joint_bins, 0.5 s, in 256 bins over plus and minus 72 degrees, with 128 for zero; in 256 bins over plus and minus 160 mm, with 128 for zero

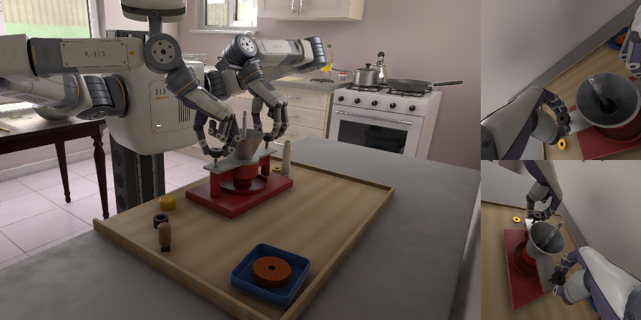R joints 122 55 -103 120 102 -57 18, 471 -125 981, 0 0 -100, 67 74 0, 23, tips 15 28 124, 25 65 126, 6 67 125, -10 43 56, -22 42 51. L joints 114 30 -88 123 78 -99 102, 456 64 981, 0 0 -100, -98 -21 0, 23, tips 15 -27 124, 25 -64 126, 5 -66 125, -10 -42 56, -22 -42 51. Torso joints 543. Base. Camera 1004 -589 1210, -66 67 -34, 70 71 3

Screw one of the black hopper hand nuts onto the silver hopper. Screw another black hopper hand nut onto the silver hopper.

126 129 128 128 128 129 128 21 128 128 128 128 128 128 128 128 128 128 128 128 128 128 128 127 128 127 129 127 128 130 21 127 127 128 127 129 128 128 128 128 128 127 128 128 128 128 128 128 128 128
